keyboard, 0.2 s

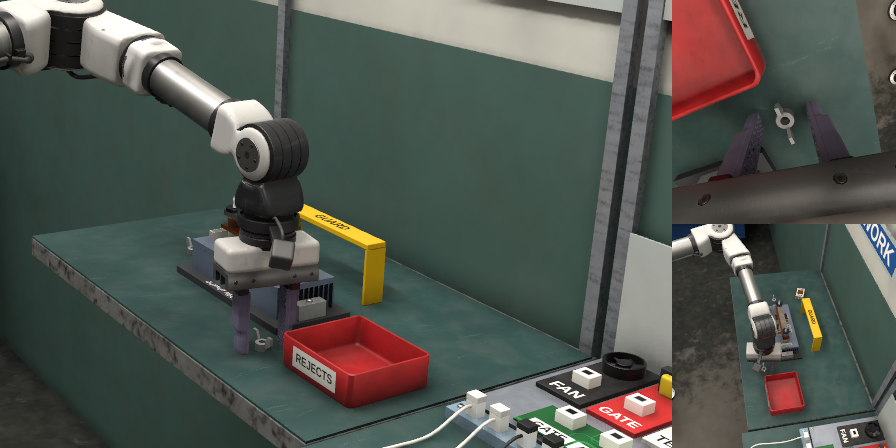R -56 517 1191, -1 100 0, -89 0 -45, 43. Camera 1310, 2 30 95, 100 -5 0

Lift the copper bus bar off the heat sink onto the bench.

> a1 r26 w6
